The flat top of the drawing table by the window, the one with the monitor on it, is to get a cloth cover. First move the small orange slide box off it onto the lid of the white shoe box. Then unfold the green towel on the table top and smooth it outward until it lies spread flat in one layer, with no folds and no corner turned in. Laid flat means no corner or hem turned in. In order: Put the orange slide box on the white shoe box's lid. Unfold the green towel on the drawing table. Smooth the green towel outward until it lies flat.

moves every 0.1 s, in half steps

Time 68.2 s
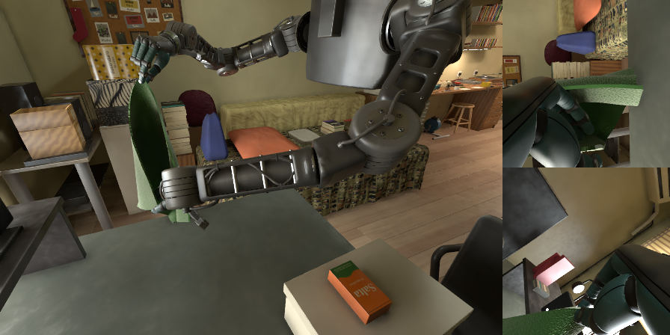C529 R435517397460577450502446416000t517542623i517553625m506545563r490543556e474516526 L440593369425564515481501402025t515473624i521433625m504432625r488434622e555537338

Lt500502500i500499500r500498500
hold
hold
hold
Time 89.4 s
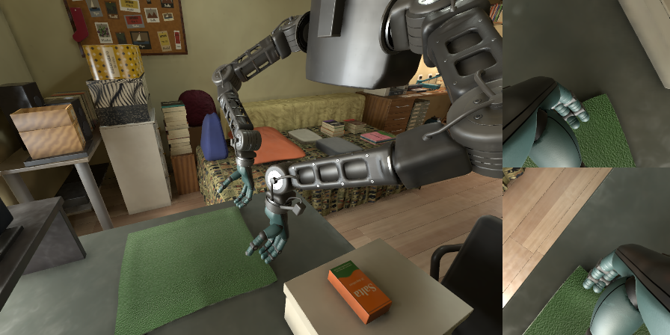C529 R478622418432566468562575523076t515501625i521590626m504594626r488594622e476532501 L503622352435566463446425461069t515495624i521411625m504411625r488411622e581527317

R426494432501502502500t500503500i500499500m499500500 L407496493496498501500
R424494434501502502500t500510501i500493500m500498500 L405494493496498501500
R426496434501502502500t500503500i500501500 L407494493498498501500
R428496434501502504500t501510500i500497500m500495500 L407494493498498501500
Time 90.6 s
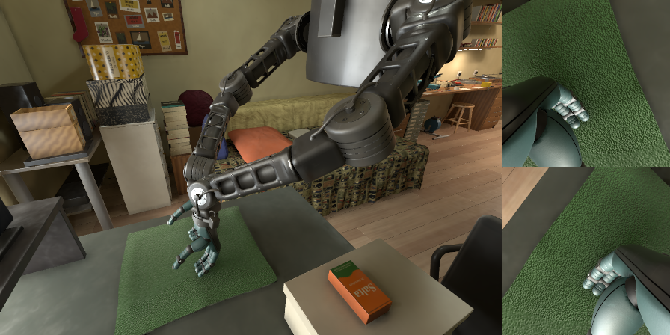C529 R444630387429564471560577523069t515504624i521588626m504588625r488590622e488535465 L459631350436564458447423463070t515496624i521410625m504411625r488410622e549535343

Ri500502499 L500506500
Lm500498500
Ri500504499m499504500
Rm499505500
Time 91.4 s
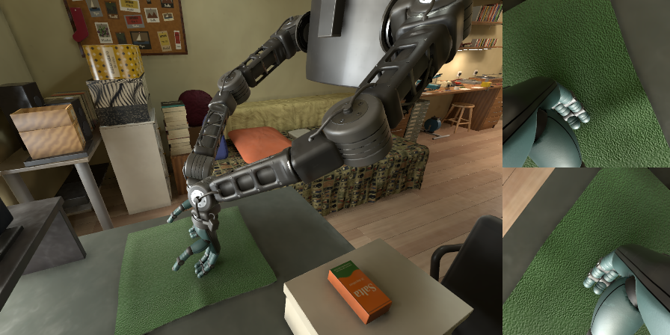C529 R443629390429564471560577523073t515504624i521592625m503592625r488590622e486534467 L459632350436565459447424462068t515496624i521413626m504413625r488410622e548536344

R473498567i500499500m501499500 L502510499498498501500i500496500
R470500577i500498500m501498500 L502510499i500495500m500494501
R475502568m500497500 Lm500493501
R483500551 Li500494500
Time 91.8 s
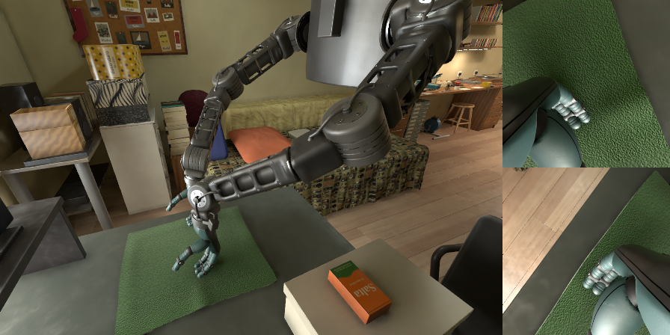C529 R437629404429564470560577523072t515503624i521590625m504590625r488590622e480533481 L459631350437565459447424462068t515496624i521413626m504413625r488410622e548536344

R491500527m500499500 Lm500493500
R497500512 Li500493499m500492500
Lm499492500
R502502500
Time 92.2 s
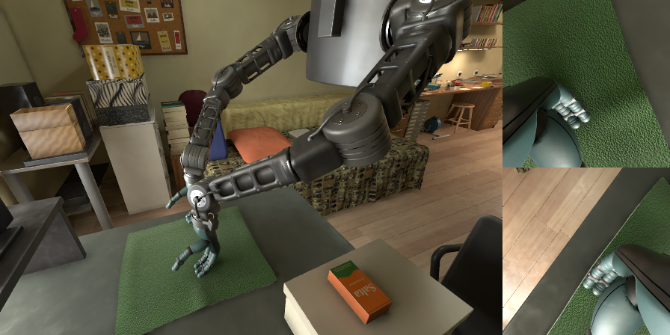C529 R436629406429564470560577523072t515503624i521590625m504590625r488590622e478533484 L459631350437565458447424462069t515496624i521412625m504412625r488410622e548536344

R502510499 Li500493499m499492500
R502518499 L504510501498500501500
R502516500 L504502501i500492499m499492500
L505494497
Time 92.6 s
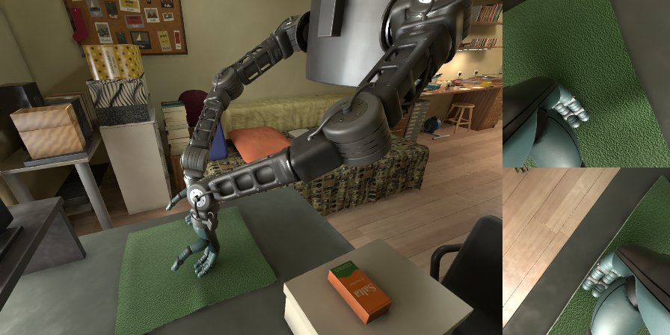C529 R436630406429564470560576523068t515503624i521587625m504586625r488590622e479533483 L459631349436565458447424462072t515496624i521409625m504409625r488410622e548535344

Rm500505500 L513494483
Ri500504500 L519498464
Rm500507500r500501500 L527500443i500499500m500498500e523488467
Ri500505500m499507501 L530502429i500501500m501500500e526486463
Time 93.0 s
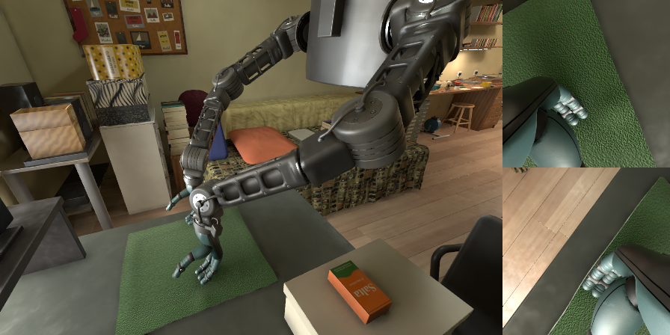C529 R436630406430565470561576523068t515503624i521587625m504586625r488590622e479533483 L462630341436564458448424462076t515496624i520405625m503405625r488410622e551534339

Rm499508501r500501500 L531500425m501501500
Ri500505500m499508501 L531496434i501502500m502502500
Ri500506500m499508500 L526476455i501503501m501503500
R501506502m499509500 L519454480i501503501m501503500
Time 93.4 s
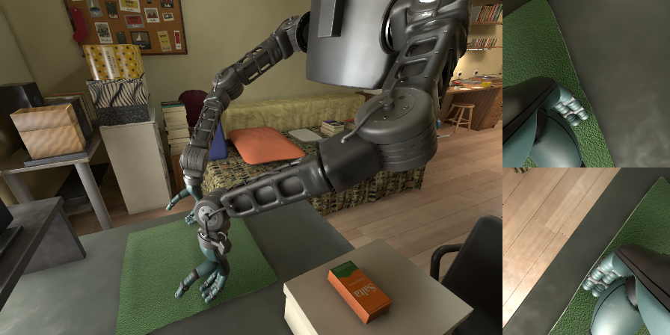C529 R436630406430565470561576523069t515504624i520588626m504587626r487590622e479533483 L467627330436564458447423463073t515496624i521408625m504408625r488410622e557531331

R501482502i501506500 L516440502499496504500m500503500
R505454505500502502500i501506499 L519436513499492506500i500502500
R511434513497506503500i501502499 L523434522500488508500
R516426520495510505500i500497500m501496500e471460550 L520432526500488510500
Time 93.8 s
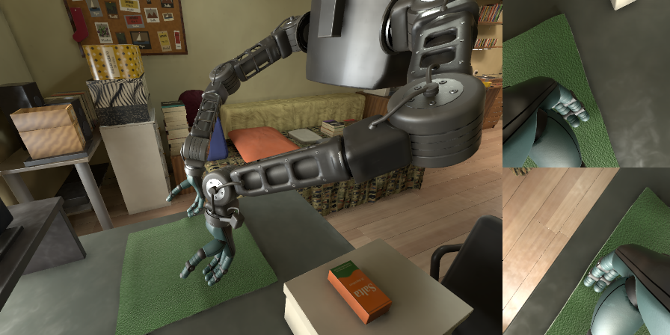C529 R438620408428563472560577520076t515503624i521593625m503596626r487590622e476530488 L472613332436561454454421460071t515496624i521411625m504410625r488410622e564525323

R523428524492512506500m501495499 L522432526500488510500
R525428525492512506500i500497500m501495499 L520438526500488508500
R524430527492512506500m500498500 L513462516499492506500
R521434524495510505500
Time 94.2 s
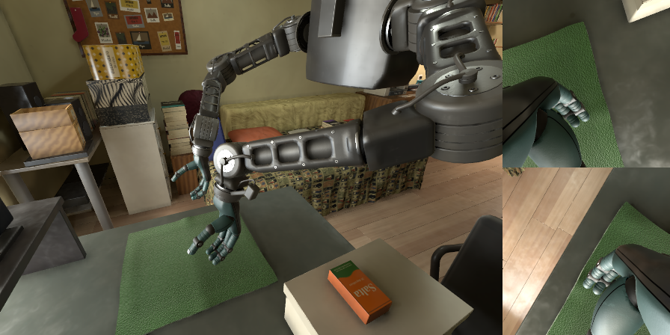C529 R443604413423558475558581511072t515503624i521590625m504590625r487590622e472522500 L475602336436557449461418458071t515496624i521411625m504410625r488410622e569521319

R511458515497506503500 L500500500500500500500
R505484505
R500500500500502500500
hold
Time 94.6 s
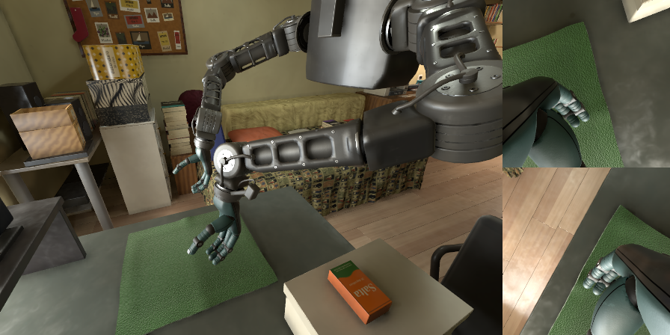C529 R444601415422557476557582509072t515503624i521590625m504590625r487590622e471520503 L475602336436557449461418458071t515496624i521411625m504410625r488410622e569521319

hold
hold
hold
hold
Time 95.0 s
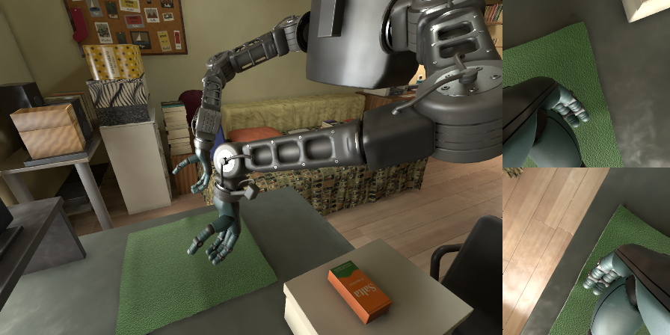C529 R444601415422557476557582509072t515503624i521590625m504590625r487590622e471520503 L475602336436557449461418458071t515496624i521411625m504410625r488410622e569521319

R500500500
hold
hold
hold
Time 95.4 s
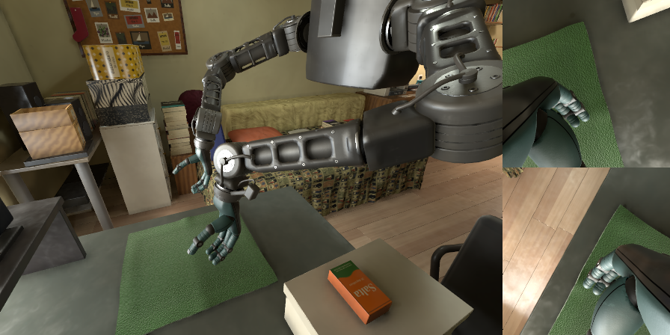C529 R444601415422557476557582509072t515503624i521590625m504590625r487590622e471520503 L475602336436557449461418458071t515496624i521411625m504410625r488410622e569521319

done
